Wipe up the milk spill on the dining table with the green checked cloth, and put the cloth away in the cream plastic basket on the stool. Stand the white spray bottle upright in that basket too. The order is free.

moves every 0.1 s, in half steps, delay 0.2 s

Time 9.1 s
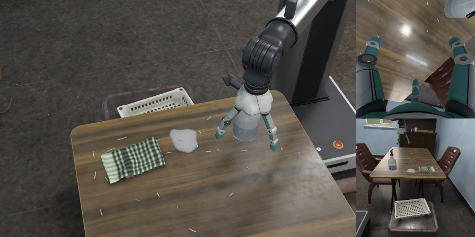C547 R553738455500600499597501526142t500418647i571541647m429541647e568676475

hold
R500494500
R500482500e500482500
R500472500e500472500
R500472500e500472500
R500482500e500484500
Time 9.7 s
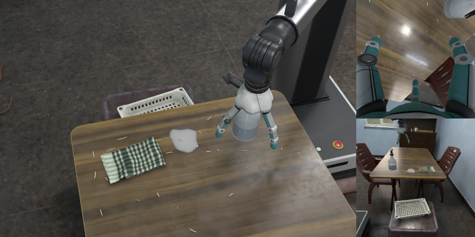C547 R553735455500600499597500526142t500418647i571541647m429541647e568675475

hold
hold
hold
R503500525500496500500t500503500i498499500m502499500
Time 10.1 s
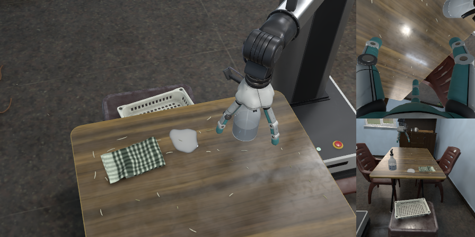C547 R553732455500600499597500526142t500418647i571541647m429541647e568671475

R508500551502490500500t500506500i495497500m505497500
R511500578502484498500t500509500i492495500m508495500
R511500592500482498500t500510500i491495500m509495500
R510500600500482500500t500509500i491495500m509495500
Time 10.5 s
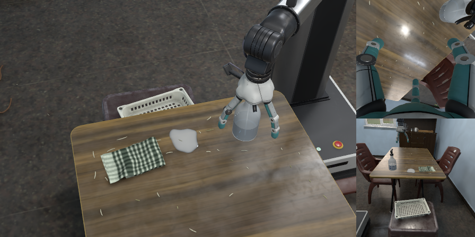C547 R554732461500600500595500530138t500423647i567538647m433538647e569671480

R512498600500480500500t500507500i491495500m509495500
R512500600500480500500t500505500i491495500m509495500
R512500600500480500500t500505500i491495500m509495500
R512500600500480500500t500506500i497498500m503498500
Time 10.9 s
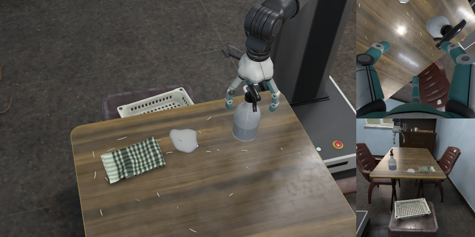C547 R557732482500600500590500543113t500434647i555532647m445532647e572671499

R511500596502482500500t500507500i497498500m503498500
R509500580502484500500t500499500i497498500m503498500
R507500557500488500500t500506500i485492499m515492499
R506500533t500500499i499500500m501500500
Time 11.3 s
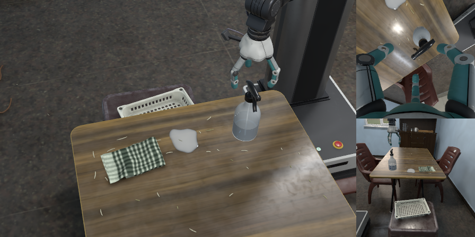C547 R560732502500600500584500555099t500442647i549528647m451528647e576671519

R502500516t500503500i502501500m498501500
Rt500502500
hold
R500500500
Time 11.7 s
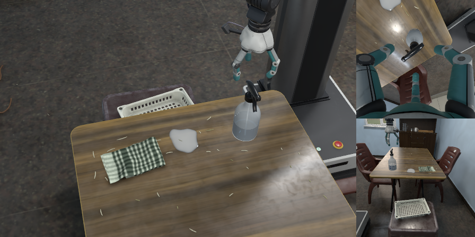C547 R561732508500600500581500558092t500443647i545526647m455526647e578671527

hold
hold
R500508500e500508498
R500522500e500522498
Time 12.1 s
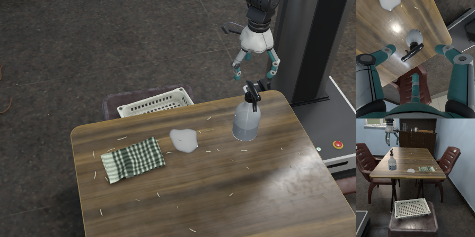C547 R560732509500600500581500558092t500445647i547527647m453527647e578671527

R500538500e500536498
R500550500500498500500e500544498
R500560500e500548500
R500560500e500546500
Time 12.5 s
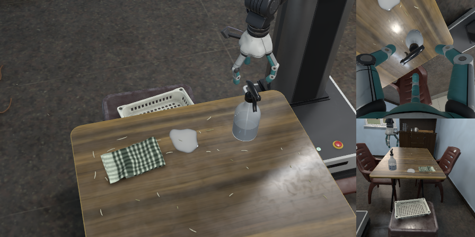C547 R560738509500600500581500558092t500445647i547527647m453527647e578675527

R500560500e500546500
R500558500e500546500
R500560500e500546500
R500558500e500546498
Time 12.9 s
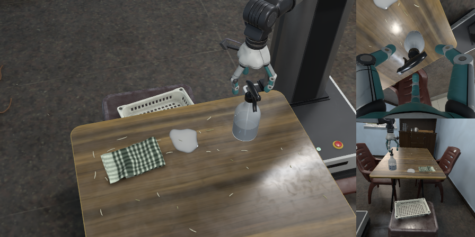C547 R560748509500600500581500559092t500445647i547527647m453527647e578685527

R500558500e500546498
R500552500e500546498
R500540500e500540498
hold
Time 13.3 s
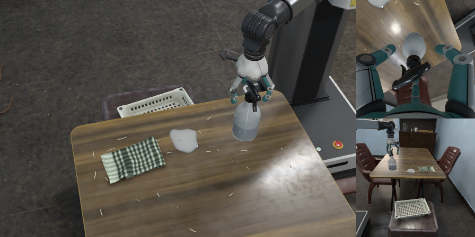C547 R560758509500600500581500559092t500445647i547527647m453527647e578695527

hold
hold
hold
hold
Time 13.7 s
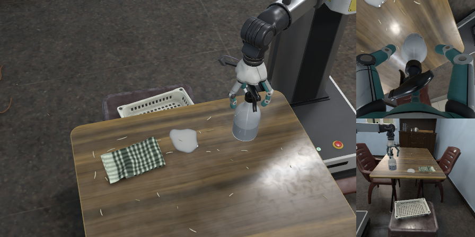C547 R560762509500600500581500559092t500445647i547527647m453527647e578700527

R504500497t500504500i497499500m503499500
R507500491t500505500i496498500m504498500
R509500489
R509500491t500505500i496497500m504497500
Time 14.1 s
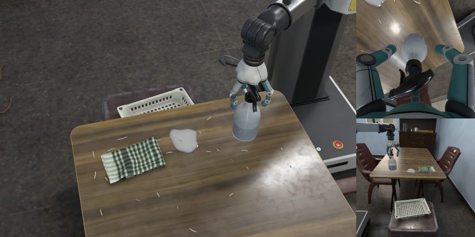C547 R561762508500600500581500559089t500448647i545526647m455526647e578700526

R507500495t500505500i496497500m504497500
Rt500505500i496497500m504497500
Rt500505500i496498500m504498500
Rt500505500i495498500m505498500
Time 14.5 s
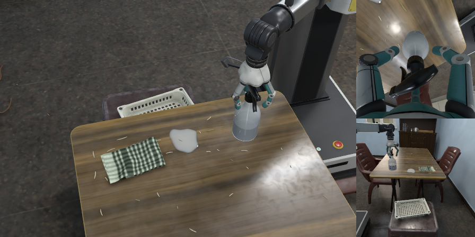C547 R562762506500600500581500559077t500454647i541523647m459523647e579700525

Rt500505500i495498500m505498500
Rt500505500i495497500m505497500
Rt500505500i495497500m505497500
Rt500506500i495497500m505497500
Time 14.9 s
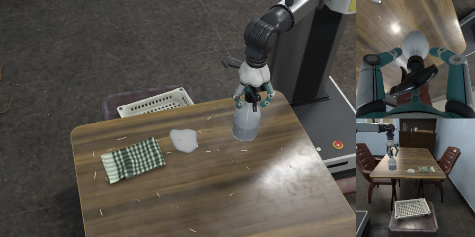C547 R562762506500600500581500559066t500460647i535521647m465521647e579700525

Rt500506500i495497500m505497500
Rt500506500i495497500m505497500
Rt500506500i495497500m505497500
Rt500506500i495497500m505497500
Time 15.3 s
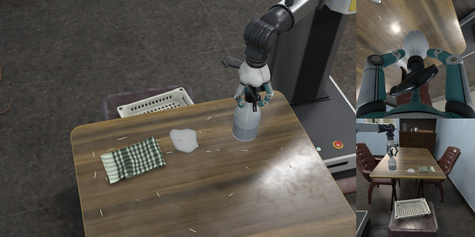C547 R562762506500600500581500559052t500467647i530517647m470517647e579700525

Rt500506500i495497500m505497500
Rt500506500i495497500m505497500
Rt500506500i495497500m505497500
Rt500506500i495497500m505497500
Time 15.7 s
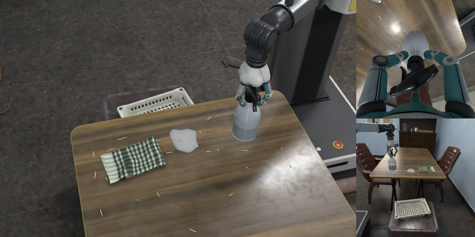C547 R562762506500600500581500559037t500475647i524514647m476514647e579700525

Rt500506500i495497500m505497500
Rt500500499i495497500m505497500
Rt500502499i498499499m502498499
Rt500511495i488493493m513493493
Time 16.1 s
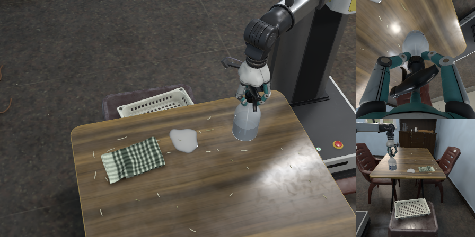C547 R562762506500600500581500559027t500480648i519511647m481511648e579700525

Rt500521490i478487486m523487486
Rt500525486i471483480m529483480
Rt500523487
hold
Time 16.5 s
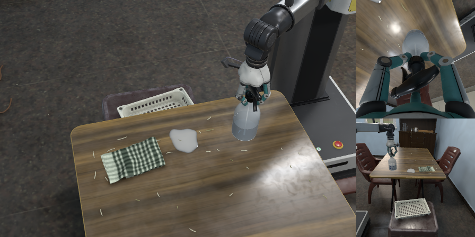C547 R562762506500600500581500559022t500482646i517510646m483510647e579700525

Rt500522488
hold
R500498500
R500488500e500490498
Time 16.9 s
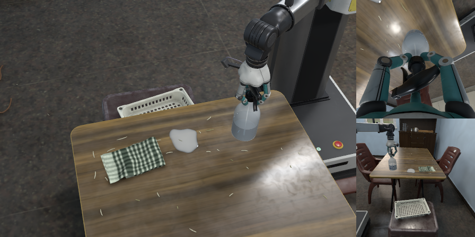C547 R562762506500600500581500559022t500483646i517510646m483510646e579700525

R500472500e500474498
R500458500e500460498
R500452500e500454498
R500458500e500462500
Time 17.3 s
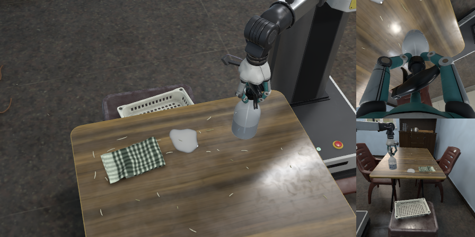C547 R562758506500600500581500559022t500483646i517510646m483510646e579698525

R500476500
hold
hold
hold
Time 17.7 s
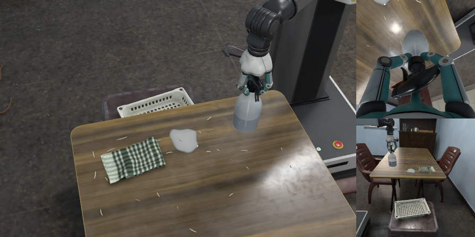C547 R562751506500600500581500559022t500483646i517510646m483510646e579690525

hold
R478500517500504500500
R454500535500508500500
R427498552500512500500
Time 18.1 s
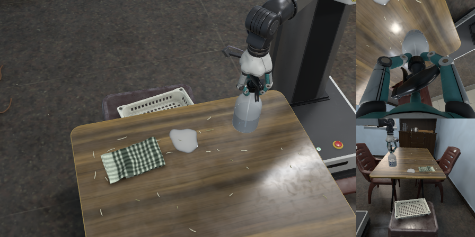C547 R562751506500600500581500559022t500483646i517510646m483510646e579690525

R416500561500516500500
R408500566500516500500
R407500567502516500500
R408498566502516500500
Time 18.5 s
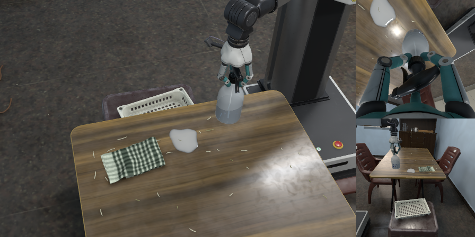C547 R547751518500600500586500551022t500483646i517510646m483510646e568690533

R408498566500516502500i472483480m528485481
R408500566500516502500
R408500566500516500500
R408500566500516500500
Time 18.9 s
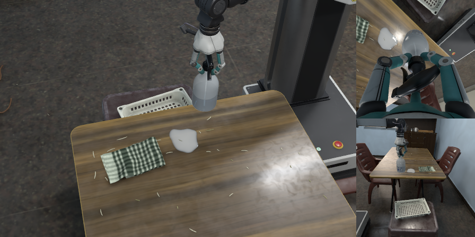C547 R528751532500600500591500541022t500483646i517510646m483510646e550690544

R408498566502516500500
R408498566502516502500
R408500566500516502500
R408500566500516500500
